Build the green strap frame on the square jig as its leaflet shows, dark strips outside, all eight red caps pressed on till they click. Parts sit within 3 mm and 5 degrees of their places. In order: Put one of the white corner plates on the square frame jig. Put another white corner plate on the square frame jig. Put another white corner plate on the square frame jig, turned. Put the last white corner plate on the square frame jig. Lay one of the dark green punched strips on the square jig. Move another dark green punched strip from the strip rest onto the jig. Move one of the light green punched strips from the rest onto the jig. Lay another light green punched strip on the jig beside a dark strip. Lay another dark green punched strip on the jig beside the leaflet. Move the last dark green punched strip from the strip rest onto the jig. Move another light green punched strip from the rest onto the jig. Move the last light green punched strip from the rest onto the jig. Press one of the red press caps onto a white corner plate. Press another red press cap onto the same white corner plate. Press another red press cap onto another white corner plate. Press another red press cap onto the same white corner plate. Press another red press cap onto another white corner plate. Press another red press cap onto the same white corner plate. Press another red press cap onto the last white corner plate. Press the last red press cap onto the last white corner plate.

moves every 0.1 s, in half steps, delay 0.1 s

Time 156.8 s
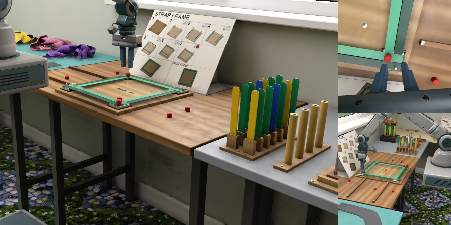C518 R463589674500600501413500549026e421469626

R459492588
R461504586
R463512581
R469518563
R479518542500500500500
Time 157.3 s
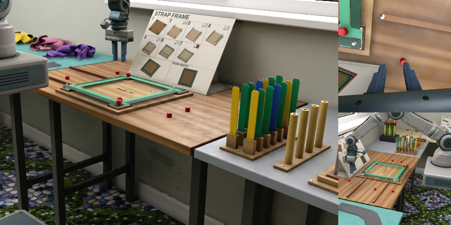C518 R453589696500600500413500549030e413477636

R492512521
hold
hold
hold
hold
R500518500
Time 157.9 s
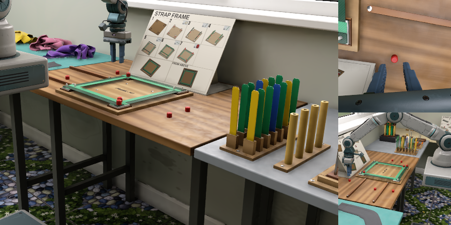C518 R451591700500600500413500549030e412482639

R500538500
R500546500
R500542500
R500532500
R500522500
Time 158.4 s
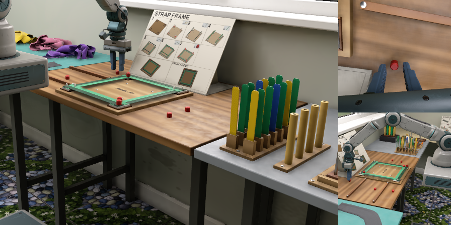C518 R451601700500600500413500549030e413488641

R500510500
hold
hold
R500500500500500500470
hold
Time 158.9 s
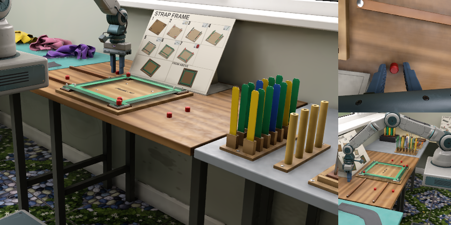C518 R451603701500600500413500549030e414490642

hold
hold
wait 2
R500476500
R502452496
R511432483
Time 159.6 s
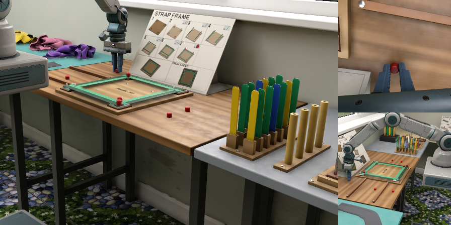C518 R451599701500600500413500549015e413488641

R519428466
R534446445
R544470426
R546490422
R544500426
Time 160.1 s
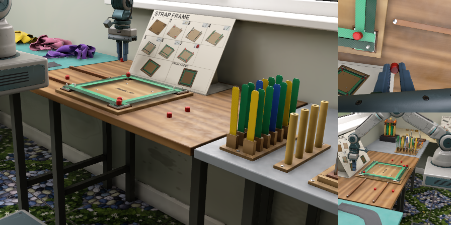C518 R459586687500600501413500549015e416474633

R535508441
R525510458
R512508477
hold
hold
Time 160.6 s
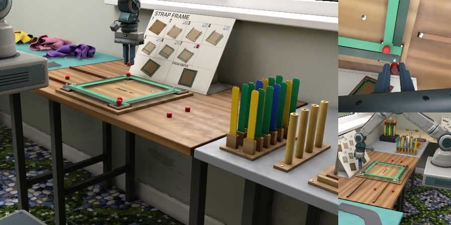C518 R466588675500600500413500549015e421470627

hold
R500518500
R500536500
R500536500
R500524500
R500516500
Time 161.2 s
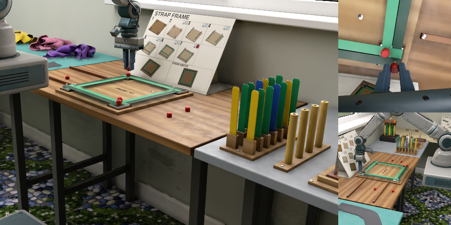C518 R466593675500600500413500549015e423474628

R500514500
R500514500
R500514500
R500510500
hold
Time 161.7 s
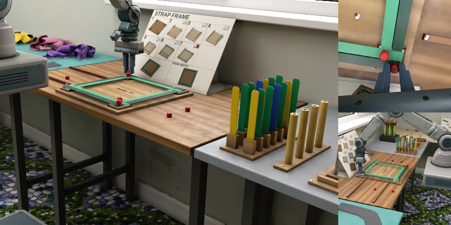C518 R466597675500600500413500549015e423476629

hold
R500502500
R500496500
R500494500
hold
hold
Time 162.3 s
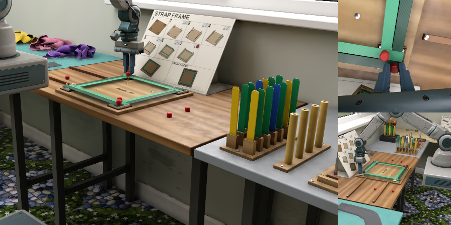C518 R466596675500600500413500549015e423476629

hold
R500502500
R500504500500500500510
R500504500500500500509
hold
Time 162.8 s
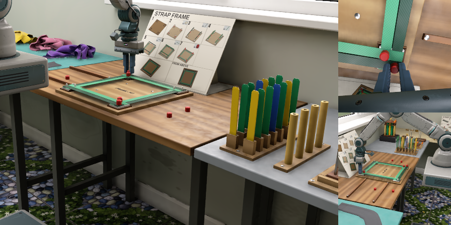C518 R466596675500600500413500549019e423476629

hold
hold
hold
R494476499
R482456498500502500500
R450452496500506500500
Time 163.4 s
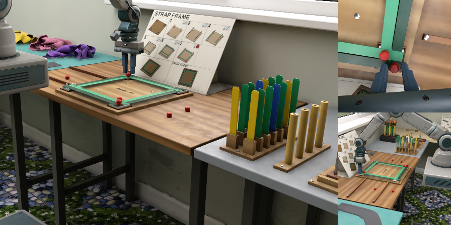C518 R465595675500600500413500549024e423474629

R419466495500510500506
R401480494500512500500e432456504
R397492492498512500500
R397498494498512500500
R397502492500512500500
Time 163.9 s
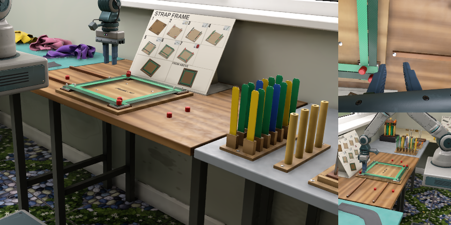C518 R444587674501600500418500557030e408462628

R395504493500514502500
R397506492500512502500
R401508492500512500500
R407510494500512500500
R425512496500510500500
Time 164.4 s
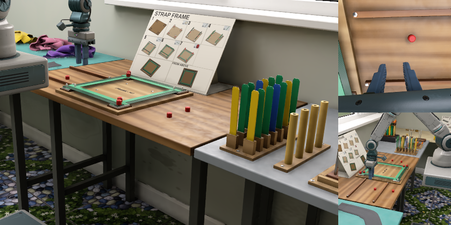C518 R417589673500600501425500566030e392457629

R448514496498506500500
R474508496
R492502499
hold
R500500500
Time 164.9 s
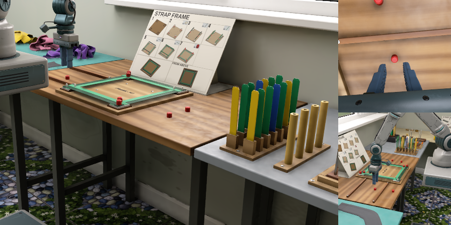C518 R404591672501600500428501570030e384457631

R500504500
R500520500
R500536500
R500544500
R500542500
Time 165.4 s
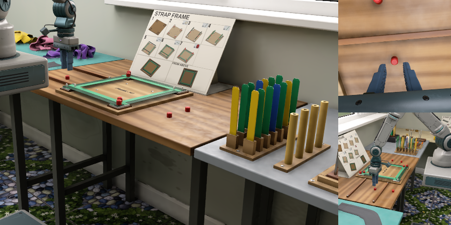C518 R404595672500600500428501570030e385460633

R500532500
R500520500
hold
R502502500
R500500500502500500470
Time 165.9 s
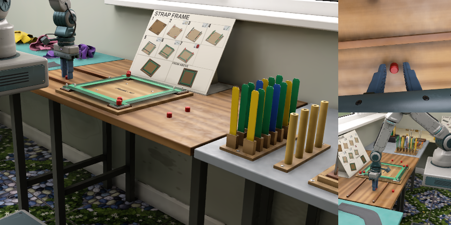C518 R404603672500600500428501570030e387465637

R500500500
hold
hold
hold
hold
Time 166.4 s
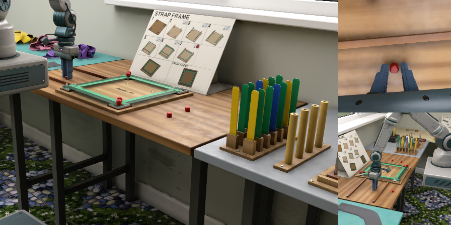C518 R404603672501600501428500570015e387465637

hold
hold
R500472500
R501444494500502500500
R507430467500506500500
R513434437498512500500
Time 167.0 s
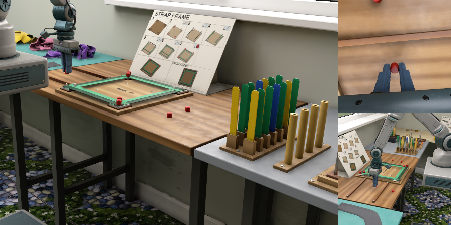C518 R405595671501600501429500570015e386460633

R521452412498516500500
R524476398500516500500
R525492392500516500500
R525500392500516500500
R523502394500516500500
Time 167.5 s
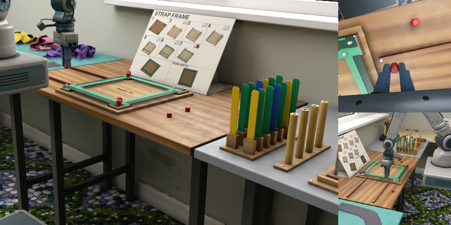C518 R410586645501600501440500580015e390447619

R522504400498514500500
R517506418498512500500
R513508441500508500500
R507506467500504500500
hold
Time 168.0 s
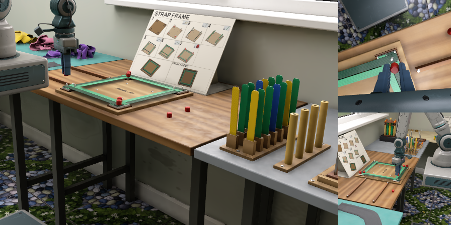C518 R415588624501600501449500586015e401443610

hold
hold
R502518500
R502536500
R502536500
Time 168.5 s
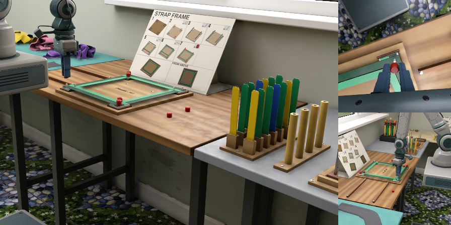C518 R415591623501600500449500586015e403444610

R500524500
R498516500
R500516500
R502514502
R500512500
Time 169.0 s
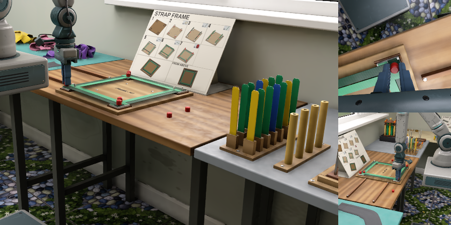C518 R415597623501600500449500586015e409450615

R500510500
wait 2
R500502500
R500496500
R500496500
R500496500
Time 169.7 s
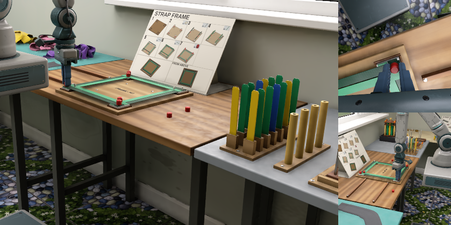C518 R415597623501600500449500586015e409450615

hold
hold
R500502500
R500504500500500500510
R500504500500500500509
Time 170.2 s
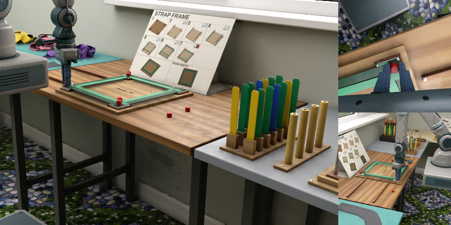C518 R415597623501600500449500586016e409450615

hold
hold
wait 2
R496476504
R489456511
R464454529
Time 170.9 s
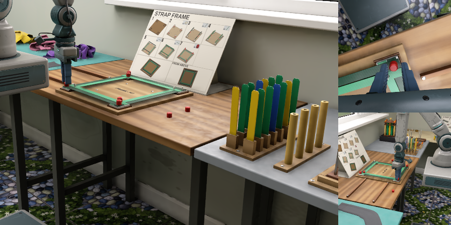C518 R415594624501600501449500586024e408449614

R440466549500500500506
R427482562
R423494563
R427504562
R431510558
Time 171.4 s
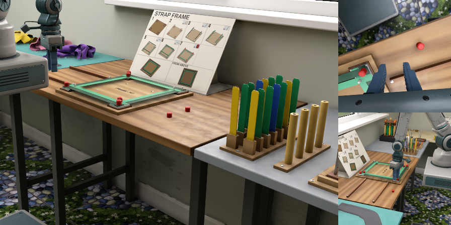C518 R397588638501600501449500586030e386444616

R446516545
R462518531500500502500
R481512518
hold
R500500500500500500500
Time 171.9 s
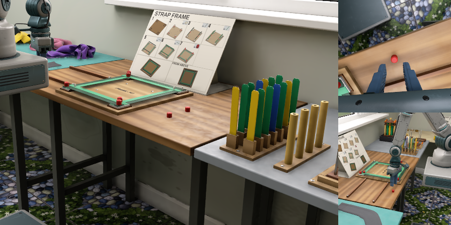C518 R387591648500600500449500586030e376448623

hold
hold
R500520500
R502538498
R502546500
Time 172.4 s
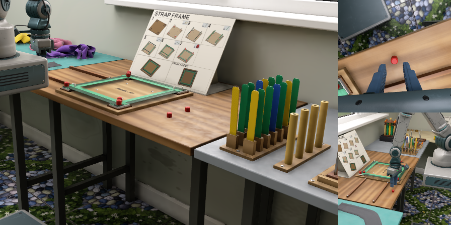C518 R387594647500600500449500586030e376450624

R500540500
R500530500
R500520500
R500510500
R500504500
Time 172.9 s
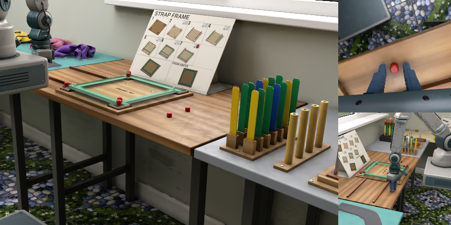C518 R387603647500600500449500586030e381457631

R500500500
R500500500500500500470
hold
hold
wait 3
R500476500
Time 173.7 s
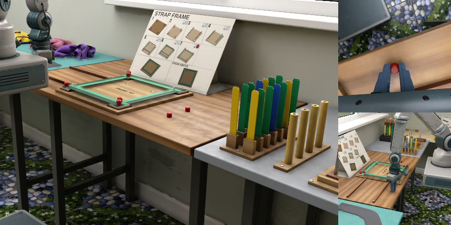C518 R387603647500600500449500586015e381458632

R504450498
R521434484
R540432471
R561450459
R576472450
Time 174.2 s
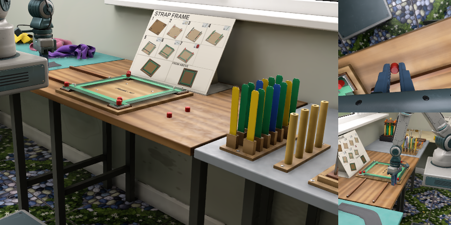C518 R391590644500600501449500586015e379447621

R584490445
R584498445
R580502447
R576504450
R561508459
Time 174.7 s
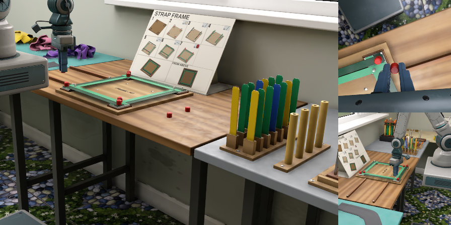C518 R412587630500600500449500586015e397443612

R544508470
R523506486
hold
hold
hold
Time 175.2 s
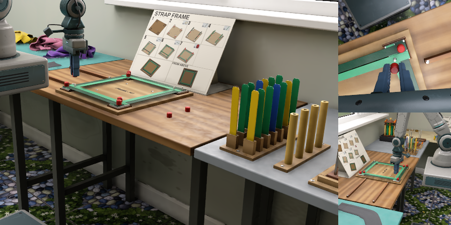C518 R422588623500600500449500586015e406444608

R500518500
R500536500
R500536500
R500524500
R500516500
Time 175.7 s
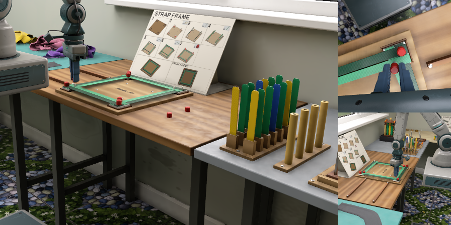C518 R422594623500600500449500586015e410449612

R502514500
R500514500
R500514500
hold
hold
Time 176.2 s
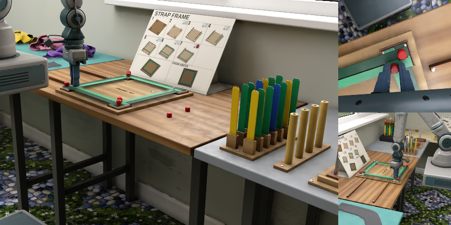C518 R422597623500600500449500586015e413451614

R500502500
R500496500
hold
R500496500
hold
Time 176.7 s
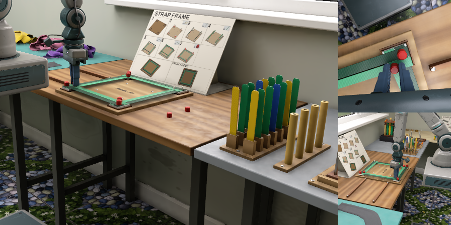C518 R422597623500600500449500586015e413451613

hold
R500502500
R500504500500500500510
R500504500500500500509
hold
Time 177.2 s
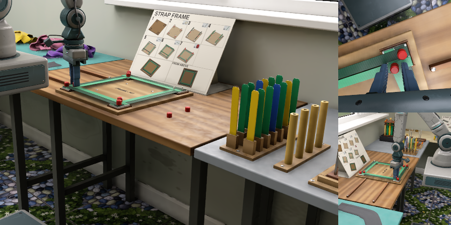C518 R422597623500600500449500586025e413451614

hold
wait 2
R506474496
R517452489
R545452466
R572468448500500500506
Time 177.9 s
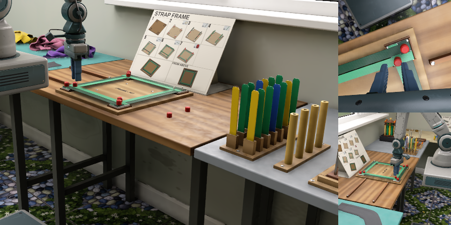C518 R425591621500600500449500586024e410447610

R589484436
R591494434
R591500436
R591502436
R591502434
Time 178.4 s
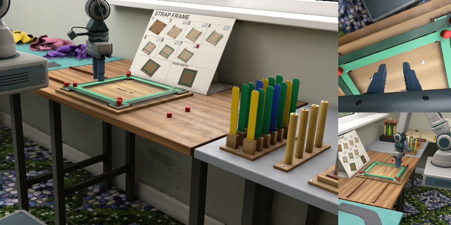C518 R449588604500600500449500586030e422445594

R591500434e545514460
R591502436e543518462
R591502436
R591504434
R591504434
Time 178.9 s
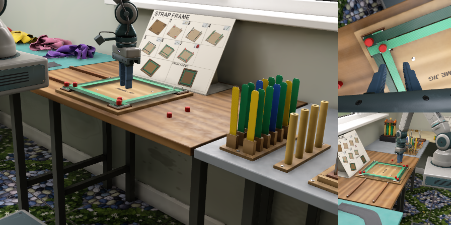C518 R473588586500600500449500586030e435449582

R591506436
R591506436
R589508436
R583508441
R568510452
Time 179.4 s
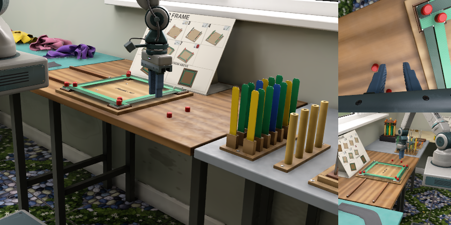C518 R497590568500600500449500586030e446458570

R549510466
R527506482
hold
hold
hold
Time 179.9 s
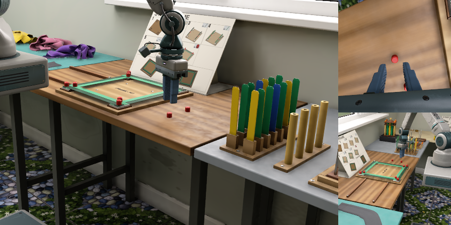C518 R506591562500600500449500586030e451464565

R500518500
R500538500
R500546500
R500542500
R500530500
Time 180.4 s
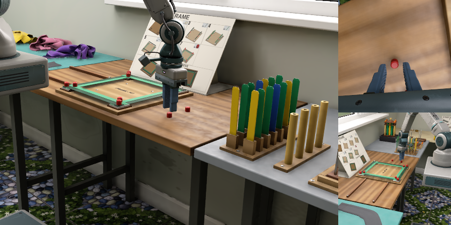C518 R506599562500600500449500586030e454468565

R500520500
R500510500
hold
hold
R500500500500500500470
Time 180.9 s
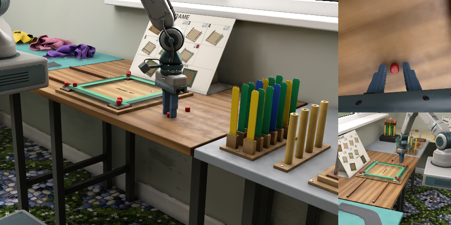C518 R506603562500600500449500586030e456471565

hold
hold
hold
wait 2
R500472500
R499442506
